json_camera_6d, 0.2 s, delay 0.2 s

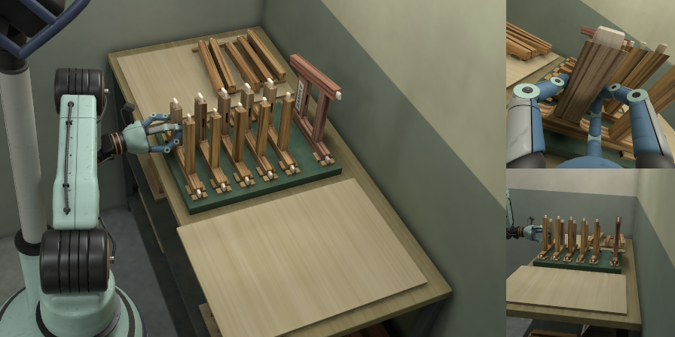R -210 -111 1728, 91 -27 31, 41 70 -59, 36, tips 0 -43 147, 11 15 141, -6 15 140. Base. Camera 1315, 7 -69 -72
{"arm": {"position": [-0.210, -0.111, 1.728], "rotation": [0.062, -0.663, -0.746, 0.408, 0.699, -0.588], "gripper": 0.036, "thumb": [0.000, -0.043, 0.147], "index": [0.011, 0.015, 0.141], "middle": [-0.006, 0.015, 0.140]}, "base": [0.000, 0.000, 0.000]}

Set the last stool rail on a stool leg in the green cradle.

{"arm": {"position": [-0.210, -0.113, 1.727], "rotation": [0.063, -0.675, -0.735, 0.408, 0.690, -0.598], "gripper": 0.037, "thumb": [0.000, -0.045, 0.147], "index": [0.013, 0.016, 0.141], "middle": [-0.009, 0.016, 0.140]}, "base": [0.000, 0.000, 0.000]}
